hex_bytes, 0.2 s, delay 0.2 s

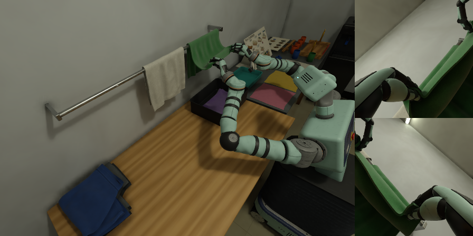R 299 465 1083, -81 21 54, -26 -97 -2, 0, tips 10 40 104, 17 49 106, 4 51 106. L 155 462 923, -63 21 75, 1 97 -26, 0, tips 11 -40 104, 18 -48 106, 4 -50 107. Base. Camera 1644, -6 68 73, 100 9 0

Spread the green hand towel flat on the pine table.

8238E86EB89E8C78F4FFF80080080080080080080080080082471B6E87688CD6F8FFF800800800800800800800800800800800800
